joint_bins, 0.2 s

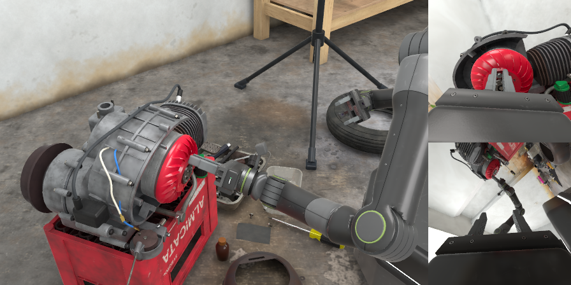R joints 26 3 37 102 -105 -165, 456 -37 315, -21 95 23, -67 3 -74, 58. L joints -25 43 102 -86 -42 100, 417 574 444, 85 49 20, 52 -71 -48, 12. Torso joints 229. Camera -333 1043 1117, 67 -47 -58, -60 -80 -4

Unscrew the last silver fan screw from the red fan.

128 128 128 128 128 128 135 127 131 128 129 128 217 19 128
